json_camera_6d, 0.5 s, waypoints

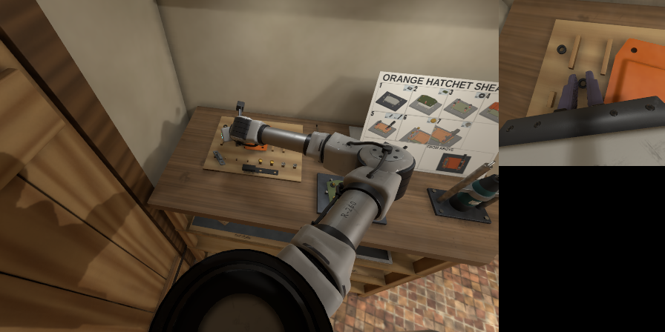R -53 -120 861, -16 -8 98, 97 -20 14, 15. Base. Camera 636, 0 -61 -79
{"arm": {"position": [-0.053, -0.120, 0.861], "rotation": [-0.184, -0.977, -0.104, 0.970, -0.198, 0.140], "gripper": 0.015}, "base": [0.000, 0.000, 0.000]}

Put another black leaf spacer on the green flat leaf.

{"arm": {"position": [0.000, -0.120, 0.803], "rotation": [-0.160, -0.983, -0.095, 0.978, -0.171, 0.119], "gripper": 0.000}, "base": [0.000, 0.000, 0.000]}
